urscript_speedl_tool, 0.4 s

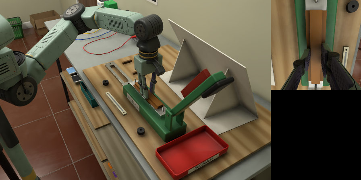R 33 534 689, 0 100 0, -87 0 -49, 22. Camera 638, -2 61 79, 100 3 0

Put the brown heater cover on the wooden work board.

speedl(in_tool([-0.056, -0.066, -0.050, 0.00, 0.00, -0.04]), a=5)
rq_move(217)
